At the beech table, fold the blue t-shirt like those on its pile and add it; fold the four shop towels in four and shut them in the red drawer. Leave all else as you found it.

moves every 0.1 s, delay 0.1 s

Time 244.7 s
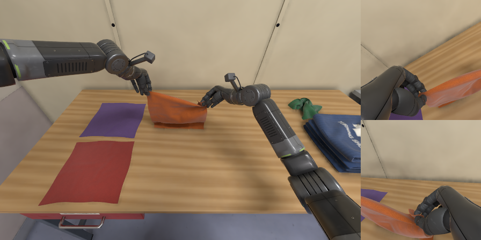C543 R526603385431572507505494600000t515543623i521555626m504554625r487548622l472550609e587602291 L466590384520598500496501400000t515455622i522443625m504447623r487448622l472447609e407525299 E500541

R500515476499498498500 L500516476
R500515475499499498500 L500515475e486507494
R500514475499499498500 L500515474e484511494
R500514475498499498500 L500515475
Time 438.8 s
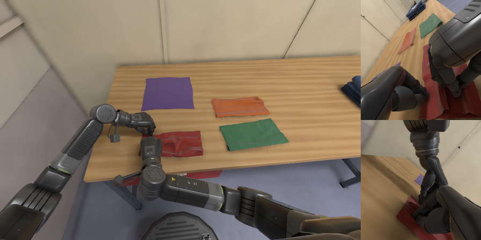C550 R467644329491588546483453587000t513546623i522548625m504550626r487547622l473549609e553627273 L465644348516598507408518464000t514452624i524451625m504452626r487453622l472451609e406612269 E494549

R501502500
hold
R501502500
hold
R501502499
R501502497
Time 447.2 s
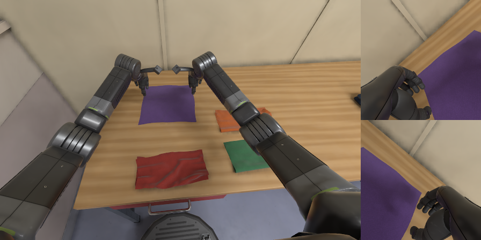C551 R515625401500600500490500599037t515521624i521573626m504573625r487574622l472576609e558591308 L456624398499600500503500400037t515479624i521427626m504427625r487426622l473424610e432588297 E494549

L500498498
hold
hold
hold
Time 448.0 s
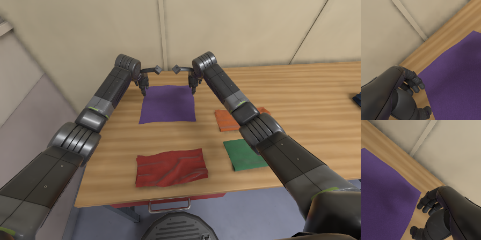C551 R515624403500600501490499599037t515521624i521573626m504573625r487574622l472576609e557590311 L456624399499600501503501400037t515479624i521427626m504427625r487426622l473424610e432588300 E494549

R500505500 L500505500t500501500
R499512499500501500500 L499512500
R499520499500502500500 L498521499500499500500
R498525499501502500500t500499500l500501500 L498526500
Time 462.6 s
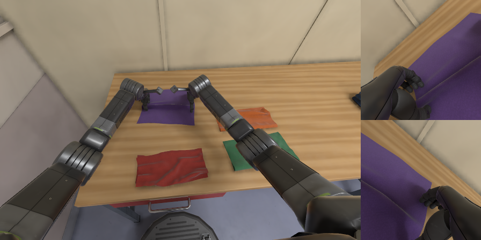C550 R514644397500600500494500600083t516494623i521593626m504592625r488593622l472594607e556601305 L456644392500600501505501400040t516475624i521423625m504418625r488419622l473419611e431600293 E494549

Rt500507502 Lt501492498i500509499m500509499r500508500l499506499
Rt500506501 Lt500497500m500507500r500508500l500507500
Rm500501500 Lm500505500r500507500l500506500
Lt499503501i500501500r500505500l500505500
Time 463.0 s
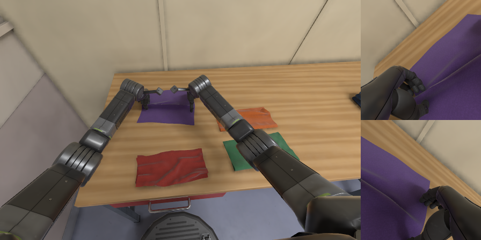C550 R514644397500600501495499600078t515500625i521593626m504593626r488593622l472594607e557601305 L456644392500600501505501400022t516467622i521432624m504428624r488430622l472428609e431600293 E494549

Lt499503501r500504500l500504500
Lt499504501i500500501m500501501r500503500l500503500
hold
Lt500503501r500502500l500502500
Lt500501500m500501500
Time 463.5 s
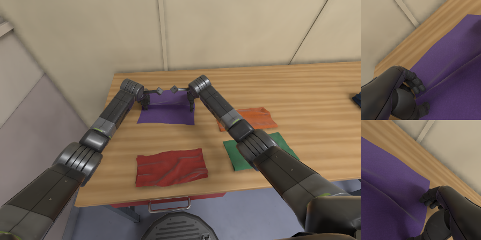C550 R514644397500600501495499600078t515500624i521593626m504593626r488593622l472594607e557601305 L456644392500600501505501400025t515472624i521433625m504430625r488435622l472433609e431600293 E494549

Lr500502500l500502500
Lt500501500m500501500
R500500499i500501500r500501500l500501500 Lr500499500l500499500
R500501499m500501499 Lt500505500i500496500m500498500r500494500l500494500
R500502499 Lt500509500i500492500m500494500r500489500l500489500
R500503499 Lt500509500i500491500m500493500r500489500l500488500
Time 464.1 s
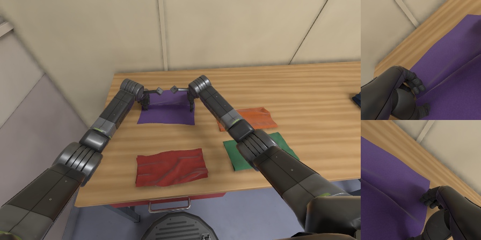C550 R514644397500600501495499600078t515500624i521593626m504594625r488594622l472595607e557601305 L456644392500600501505501400028t515474624i521431625m504430625r488433622l472431609e431600293 E494549

R500504499 Lt500508501i500493501m500493501r500492500
Rm500501501 Lt500506501i500495501m500495501
L500500500
L500502500m500497500
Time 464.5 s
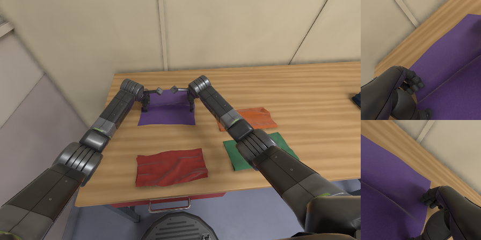C550 R514644397500600501495499600079t515500624i521593626m504594625r488594622l472595607e556601305 L455644392500600501505501400045t515484624i521423626m504423625r488424622l472421609e431600293 E494549

hold
Li500499499m500499500
Rt500502501m500500501r500497500l500497501 L500503499t500498500i500502500r500503500l500503500
Rt500509501i500497500m500498500r500494500l500495502 Lt501490499i500506499m500503500r500505500l500505500
Rt500515500i500494500m500496500 Lt502482497i500510499m500505499
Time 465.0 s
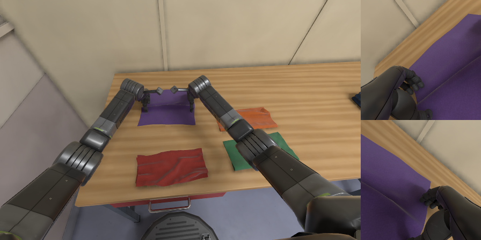C550 R513644398500600501495499600079t515500624i521593626m504593625r488592622l472593608e556601306 L456644393500600501505501400047t515484624i521423625m504422625r488425622l472423609e431600294 E494549

Rt501523500i499490501m500494500 Lt502476495i500512498m500506499
R501503499t501525498i499490500m500493500r500498500l500498501 Li500510498m500506499r500503500l500503500
Ri500491500m500492500r500495500l500495500 Lt500494499i500506499m500505500r500505500l500505500
Rt501509499i500494499m500492500r500492500l500492500 Lt499503502r500506500l500506500
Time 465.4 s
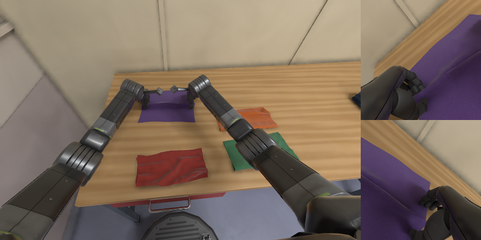C550 R513644397500600500494500600050t515520624i520583626m504587625r488587622l472589609e556601306 L456644393500600501505501400014t516461620i521436623m504429624r488430622l472427609e431600293 E494549

Ri500494499m500491500r500489500l500490500 L500502499t499507503i500500501r500505500l501505500
Rt500498500r500490500l500491500 Lt499506502i500499501l501504500
R501504497t500497501i500497500m500494500r500492500l500493500 L500503498t500505501r500503500
Rt500496501m500497500r500497500l500497500 Lt500505501i500498501m500500501r500501500l500501500
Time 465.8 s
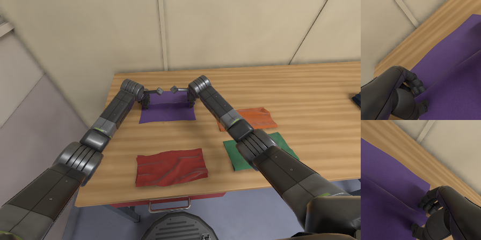C550 R514644397500600501494499600037t516526623i521577625m504578625r488575622l472577609e556601305 L456644393500600502505502400017t516466622i521437624m504431624r488435622l473434609e431600293 E494549

Rt499491502i500503501m500502501r500504500l500503501 Lt500507501i500496501m500499501r500497500l500497500
Rt499484501i500508500m500508500r500511500l500511500 Lt499510502i500492501m500497501r500492500l500493500
Rt499482501i500510500m500510501r500513499l500512500 Lt499510502i500491501r500492500l500492500
Rt500482500m500509500 L499503498t500510501i500492501m500496501r500494500l500494500
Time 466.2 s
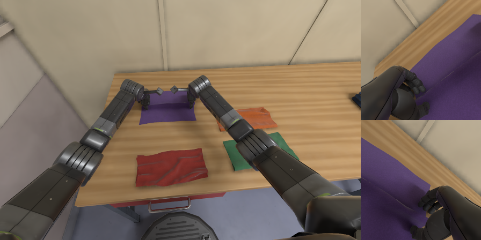C550 R514644398500600501494499600047t515519624i521581626m504581625r488581622l472583610e556601306 L456644393500600502505502400024t515471623i521433624m504431624r488431622l473430609e431600293 E494549

Rt500485500m500506500 Lt500510501i501494501
R500504498t500489500 Lt500510501i501495501m500497501
Rt500492500m500503501 Lt500508501
Rt501503500i500499500m500500501r500496500l501497500 L500503499t500500501i500499500m500499500r500504500l500504500
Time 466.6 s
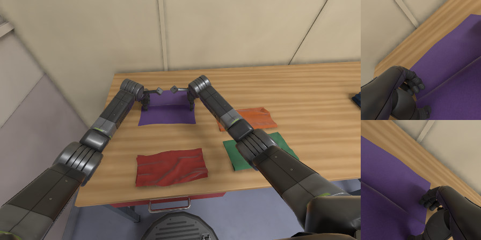C550 R513644397500600501495499600068t514504624i521586625m504587625r488587621l472589609e556601306 L455644393500600501505501400036t515478624i521428625m504428625r488427622l473426609e431600293 E494549

Rt501514500i500495500m500497500r500494500l501495500 Lt500491499i500504499m500502500r500506500l500505500
Rt501524499i500490500m500495500 Lt501484497i499508498m500504499
Rt502527497i500489499m500493499 Lt502478495i499510498m500505499
R501504499t502524497i500489499m500492500r500496500l499497500 Lt502482495i499509498m500505499r500502500l500502500
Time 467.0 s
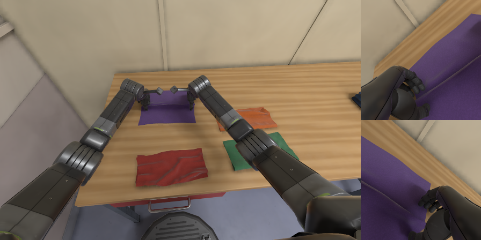C550 R513644397500600501494499600051t515516624i521580625m504584625r488582621l473583610e556601306 L455644393500600501505501400023t515469623i521433624m504430624r488433622l473430609e431600294 E494549

Rt501513498i500492499m500492500r500493500l500493500 Lt501492498i500505500m500504500r500502500l500503500
Rt500502500m500493500r500491500l500491500 Lt500501501i500502501r500503500l500504500
Rt499496501r500491500l500491500 Lt499506502i501499501m500501501r500503500l500504500
Rt499495501r500495500l500495500 Lt499506502m500500501l500502500
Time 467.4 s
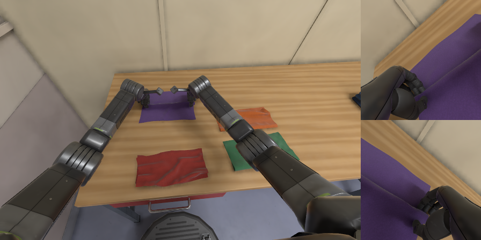C550 R513644397500600501494499600026t516532622i520571624m504575624r488574621l473576610e556601305 L456644393500600501505501400008t517459620i520438624m504435624r488435622l472434609e431600293 E494549

Rt499492502i500502501m500501501r500501501l500501500 L500503498t499508503i500497501m500499501r500499500l500499500
Rt499486502i500507501m500504501r500507500l500507500 Lt499510502i500495501m500498501r500496500l500495500
Rt499485502i501508501m500505501r500509500l500509500 Lt499510502i500494501m500497501r500495500l500495500
Rt499485501i501507500m500505501 Lt500510502i500494501m500497501
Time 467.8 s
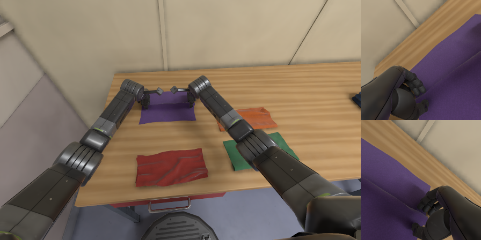C550 R513644397500600501494499600035t515525623i521574625m504576625r488575622l472577610e556601305 L456644393500600502505502400017t515467623i521436624m504434624r488434622l472432609e431600293 E494549

Rt500487501m500504501 Lt500509502
Rt500488501i500501500 Lt500509502i500496502
Lt500509502i501496502m500498502
Rt501500500m500501500r500496500l500497500 Lt500502501i500498501m500499501r500503500l500502500
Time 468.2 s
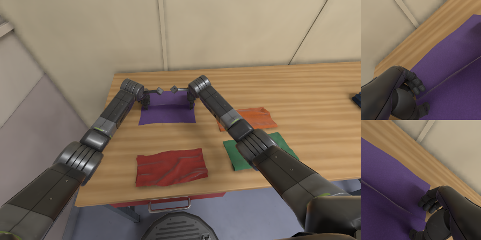C550 R513644398500600501494499600051t515514624i521579625m504579625r488580621l473581610e556601306 L456644393500600501505501400024t515472624i521433625m504432625r488432622l472430609e431600294 E494549

Rt501510499i500497500m500498500r500494500l500495500 Lt501495499i500501499m500501500r500506500l500505500
Rt501519497i500492499m500496499 L499504498t501489498i500504499m500503499l500505500
Rt502526495i499489498m500493499 Lt501492498i500503499m500502499l500504500
Rt502522495i499489498m500493499r500498500l500497500 L499503499t501491498i500504499m500502499
